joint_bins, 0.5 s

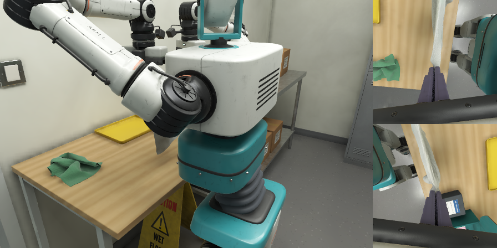R joints 113 56 -74 131 124 -106 19, 278 -205 285, 0 0 -100, 89 -45 0, 2. L joints 130 20 -94 115 128 -84 12, 290 30 286, 0 0 -100, -98 -20 0, 2. Torso joints 398. Base. Camera -230 632 536, 49 -78 -38, -85 -53 -1

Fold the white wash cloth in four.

111 131 122 138 108 138 73 2 111 125 124 136 109 136 104 0 128 128 128 128
